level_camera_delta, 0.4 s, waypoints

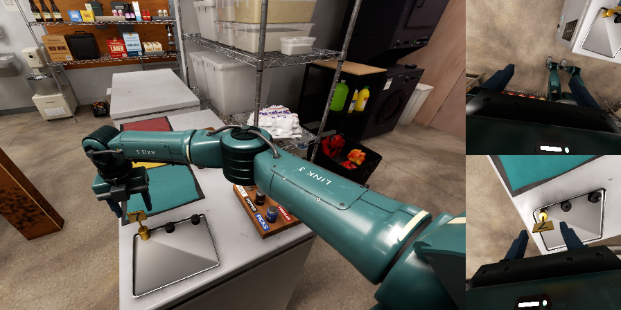R -266 432 354, 0 100 0, 96 0 29, 64. L -408 223 64, 0 100 1, 91 -1 41, 110. Base. Head -24 36. Camera 1407, 0 58 81, 100 0 0

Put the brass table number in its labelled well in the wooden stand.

R501538500500501500500 L500500500 B500500500
